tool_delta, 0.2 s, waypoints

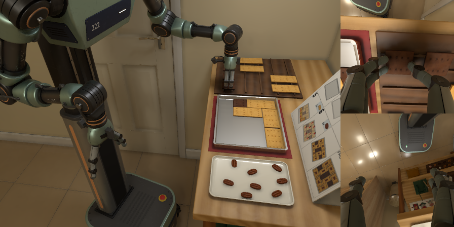R -239 631 583, 0 100 0, 44 0 90, 126, tips 0 -75 146, 12 74 147, -12 74 147. L 231 691 1075, 0 100 0, 19 0 98, 39, tips 0 30 146, 12 -26 147, -12 -26 147. Base. Camera 728, -4 62 78, 100 6 0

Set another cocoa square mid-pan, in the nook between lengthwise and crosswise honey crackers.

R500500500i500500500m500500500 L500501501500500500485t500493498i500502499m500502499 B500500500
